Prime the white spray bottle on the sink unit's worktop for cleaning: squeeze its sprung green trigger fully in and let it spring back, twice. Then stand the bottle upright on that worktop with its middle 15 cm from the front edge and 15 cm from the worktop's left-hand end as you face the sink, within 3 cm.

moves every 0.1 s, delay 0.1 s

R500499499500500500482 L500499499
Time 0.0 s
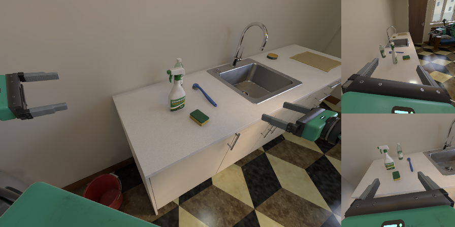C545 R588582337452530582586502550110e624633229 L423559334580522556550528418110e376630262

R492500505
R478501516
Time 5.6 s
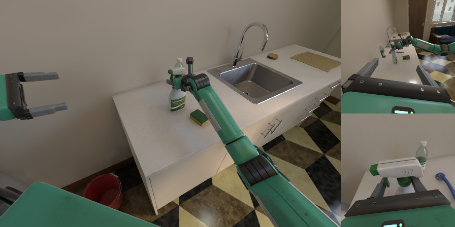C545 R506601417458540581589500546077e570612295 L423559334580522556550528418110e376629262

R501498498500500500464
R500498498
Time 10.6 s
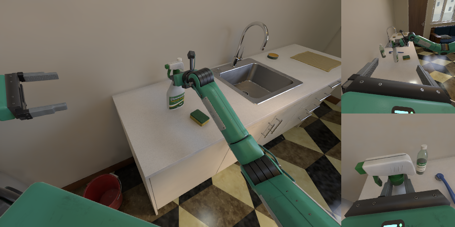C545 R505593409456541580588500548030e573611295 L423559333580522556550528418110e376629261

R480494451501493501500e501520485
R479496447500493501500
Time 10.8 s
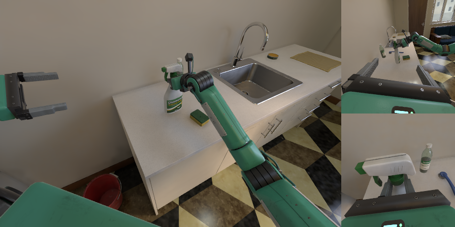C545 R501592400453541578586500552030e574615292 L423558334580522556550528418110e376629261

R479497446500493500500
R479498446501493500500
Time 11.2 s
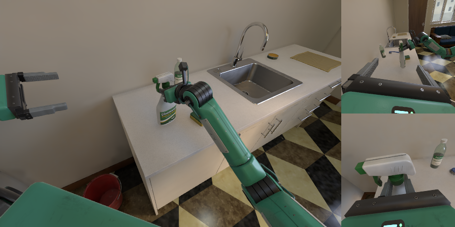C545 R492592379445541573580500560030e575623286 L423559334580522556550528418110e376629261

R486511462500496500500
R490517471
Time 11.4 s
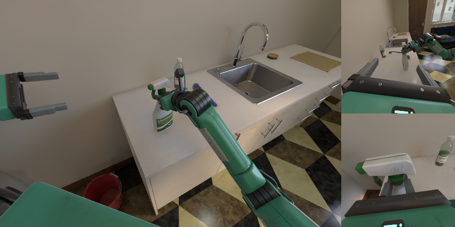C545 R488594370443541571578500562030e574627282 L423559334580522556550528418110e376629261

R494521483
R497520491
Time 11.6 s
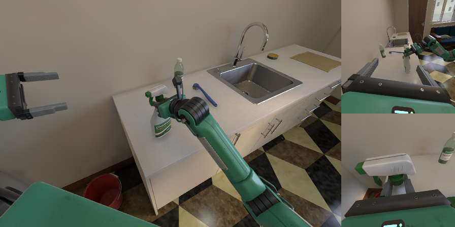C545 R487598365443541571578500563030e575630279 L423559334580522556550528418110e376629261

R500516497
R501511498
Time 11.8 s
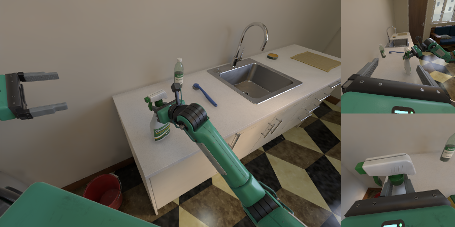C545 R486603364442541571578500563030e575633276 L423559334580522556550528418110e376629262

hold
R501502498500500500510
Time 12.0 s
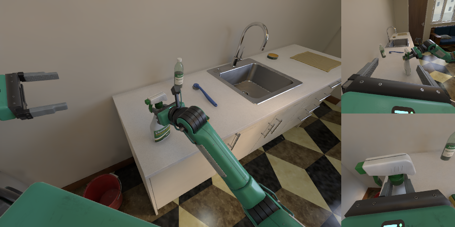C545 R486605364442541571577500563030e575634274 L423559334580522556550528418110e376629261

R501502498
hold
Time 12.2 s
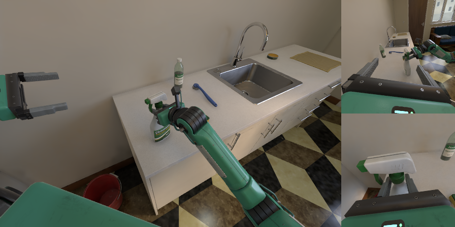C545 R486605364442540571577500563040e575634274 L423559334580522556550528418110e376630262

hold
hold
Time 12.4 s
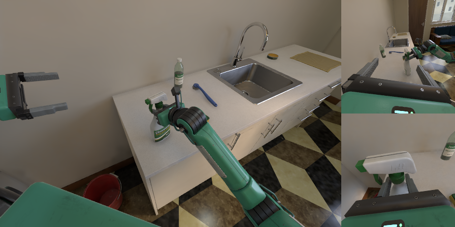C545 R486605364442541571577500563040e575634274 L423559334580522556550528418110e376629262

hold
hold
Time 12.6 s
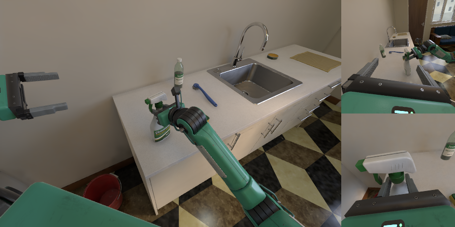C545 R486605364442541571577500563040e575634274 L423559334580522556550528418110e376629262

hold
hold
R501500499
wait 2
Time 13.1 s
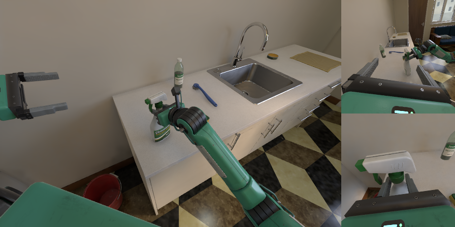C545 R486606364442541571578500563040e575634274 L423559334580522556550528418110e376629262

hold
R507494491
R514489482
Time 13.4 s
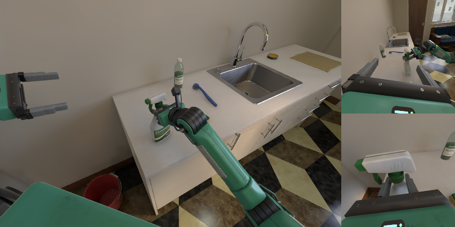C545 R486606364442541571577500563040e575634274 L423559334580522556550528418110e376629262

R521484474
R524480470
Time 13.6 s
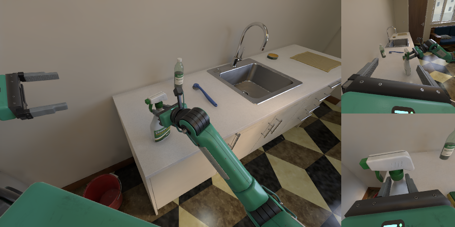C545 R489604361442541571578500563040e578635273 L423559334580522556550528418110e376629262

R527477467
R527476467500500500540
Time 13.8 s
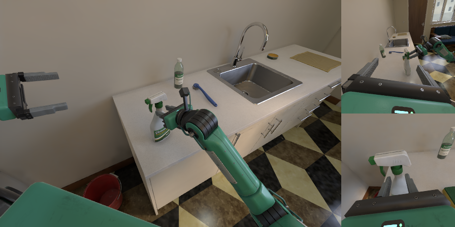C545 R493600355442541571578500563040e581635271 L423559334580522556550528418110e376629262

R524477470500500500540
R520480475500500500540
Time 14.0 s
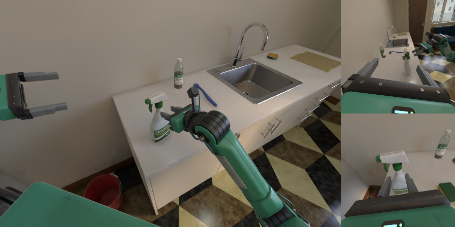C545 R499595349442541571578500563048e585635269 L423559334580522556550528418110e376629262

R511488485500499500520
hold
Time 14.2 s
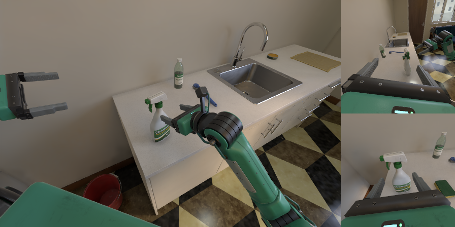C545 R503591344442541571578500563088e588635269 L423559334580522556550528418110e376629262

R501499499500500500500
hold
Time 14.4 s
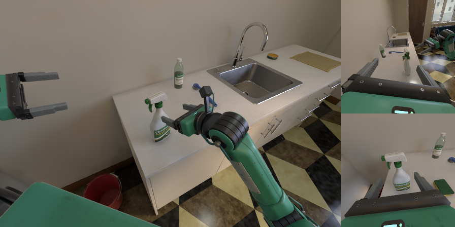C545 R504590342442541571577500564090e589634269 L423559334580522556550528418110e376629262

hold
hold
